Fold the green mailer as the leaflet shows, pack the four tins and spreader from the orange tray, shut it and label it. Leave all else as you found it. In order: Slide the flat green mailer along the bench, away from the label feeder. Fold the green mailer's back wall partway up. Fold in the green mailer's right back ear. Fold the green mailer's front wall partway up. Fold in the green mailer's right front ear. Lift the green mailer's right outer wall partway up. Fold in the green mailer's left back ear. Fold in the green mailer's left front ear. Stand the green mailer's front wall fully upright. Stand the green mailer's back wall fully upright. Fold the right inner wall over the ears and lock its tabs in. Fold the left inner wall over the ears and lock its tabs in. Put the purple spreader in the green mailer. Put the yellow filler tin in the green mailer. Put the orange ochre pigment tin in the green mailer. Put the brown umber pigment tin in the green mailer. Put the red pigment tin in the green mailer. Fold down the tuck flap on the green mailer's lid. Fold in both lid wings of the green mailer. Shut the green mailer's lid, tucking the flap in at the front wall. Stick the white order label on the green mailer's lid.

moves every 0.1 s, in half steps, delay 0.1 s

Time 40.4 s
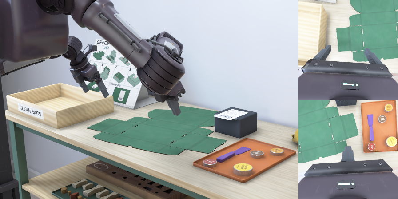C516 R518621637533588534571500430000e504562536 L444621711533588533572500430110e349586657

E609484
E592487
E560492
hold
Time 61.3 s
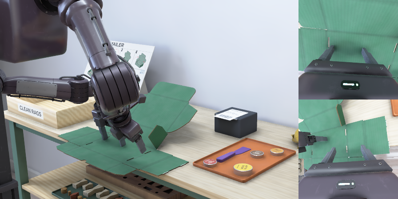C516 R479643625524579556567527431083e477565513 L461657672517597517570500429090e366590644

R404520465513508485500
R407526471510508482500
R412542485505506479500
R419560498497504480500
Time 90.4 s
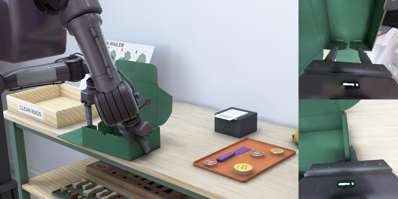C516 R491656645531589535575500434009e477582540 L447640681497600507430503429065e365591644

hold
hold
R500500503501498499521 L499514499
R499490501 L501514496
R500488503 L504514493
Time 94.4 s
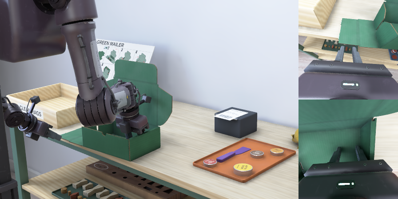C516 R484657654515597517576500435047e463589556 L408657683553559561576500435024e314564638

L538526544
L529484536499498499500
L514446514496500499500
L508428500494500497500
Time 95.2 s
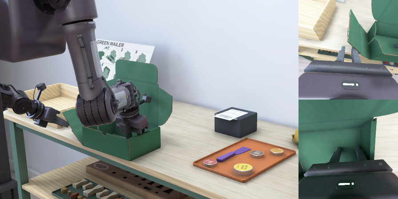C516 R484657654515597518575500434047e463589556 L416642687557559557575490435020e313563642

L539442471482502493500
L544448465482504496500
L550454462480504497503
L556462460476504498500
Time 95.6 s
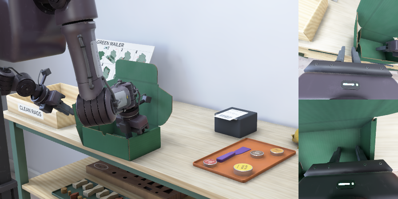C516 R484657654515597518575500434047e463589556 L424630680561564547573477436020e310560644

L558472463475504500514
L562486489480506505500
L563498519486506511507
L560504539491506514500
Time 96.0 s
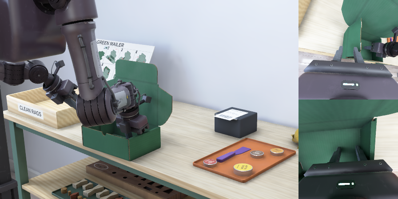C516 R484657654515597518575500434047e463589556 L437625676561572534572469438040e316566644

L559510543496504516517
L558526530500504525500
L556540512502504534509
L547554496505504531500
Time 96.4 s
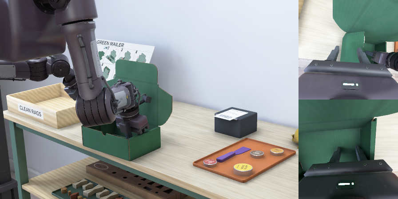C516 R484657654515597518575500434047e463589556 L449628683549582530574479436063e331579650

L534566489507502527497
L516572493508500523500
L504574501508500517472e541504539
L493576507e517504512
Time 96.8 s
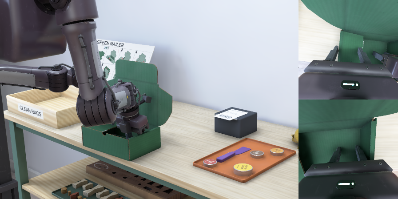C516 R484657654515597517575500434047e463589556 L455642682533588535576498435057e348584662

L491576503499502501469
R500524497499498501500 L494558497497502500500
L499528496497502500486
L494524500
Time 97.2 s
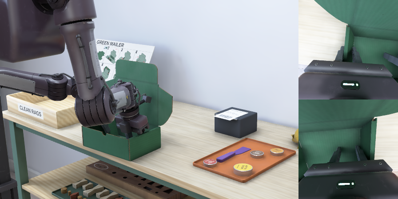C516 R484657654515597518575500434047e463589556 L452650685532588536576499435025e348584663

L490522501
L490520501500500506500
L489518503500500506490
hold
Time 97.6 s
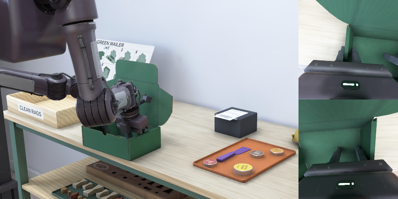C516 R484657654515597517575500434047e463590556 L452650685533588535576497435022e347584662

hold
hold
hold
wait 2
L497510503501500504519
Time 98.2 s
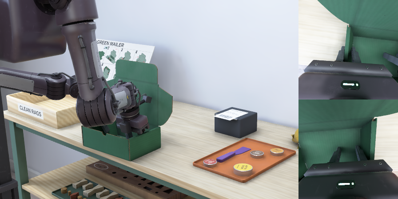C516 R484657654515597517575500434047e463590556 L452650685534588535576497435021e346584661

L503502503500500500500
L510490504
hold
L504506499501500501500
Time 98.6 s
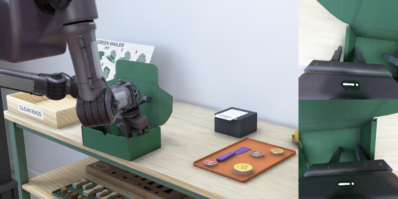C516 R484657654515597517575500434047e463590556 L452651685534587534576496435041e346584661

L507514496501502504495
L507516493501502507500
L504516493503502506480
L500510500
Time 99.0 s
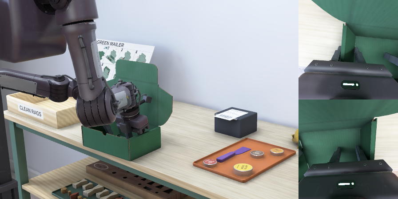C516 R484657654515597517575500434047e463590556 L454653684532588535575499434040e349585662

L496502504500502500490
L497500503499500501490
L494498506500500503490
L493496507501500501490
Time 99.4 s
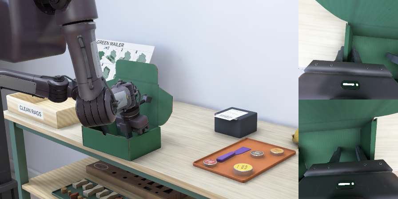C516 R484657654515597517575500434047e463590556 L452653685532588535575499434024e348584662

L493496507501500501500
L496496504500500503487
L496498504
hold
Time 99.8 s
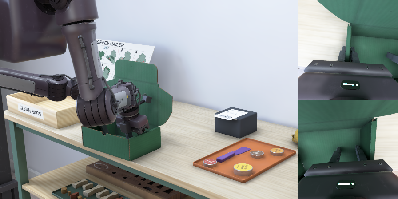C516 R484657654515597517575500434047e463590556 L451653686532588534575499433015e347584661

L499500501501500501492
L499500501501500501492
L503500497501500501495
L503500497500500500495
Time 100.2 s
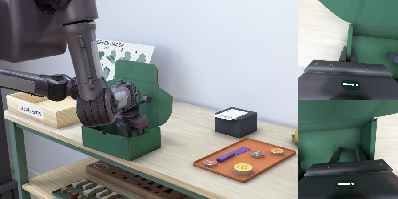C516 R484657654515597517575500434047e463590556 L451653686531588535575500434009e347584662

hold
hold
L503510500500500500508
L503518500
L503526500
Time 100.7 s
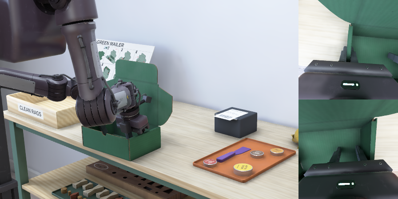C516 R484657654515597517575500434047e463590557 L451653686531588535575500434009e347584662

L504536501
L503546503
L503542503500500500508
L503536503
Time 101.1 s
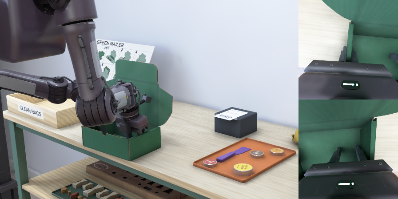C516 R484657654515597518575500434047e463589557 L451655686531588535575500434010e348584661

L504532504
L504524504
L504516504
hold
